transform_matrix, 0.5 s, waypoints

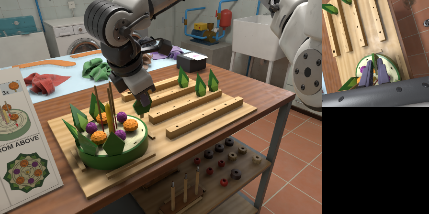R 587 116 1013, 27 -39 -88, -95 5 -31, 11. Base. Camera 153 367 1273, 71 -50 -50, -59 -81 -3
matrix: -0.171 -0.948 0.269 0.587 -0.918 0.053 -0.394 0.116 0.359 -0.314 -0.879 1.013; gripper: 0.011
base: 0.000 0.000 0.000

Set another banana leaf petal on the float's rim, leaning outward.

matrix: 0.197 -0.895 0.400 0.564 -0.912 -0.316 -0.259 0.149 0.359 -0.314 -0.879 0.979; gripper: 0.000
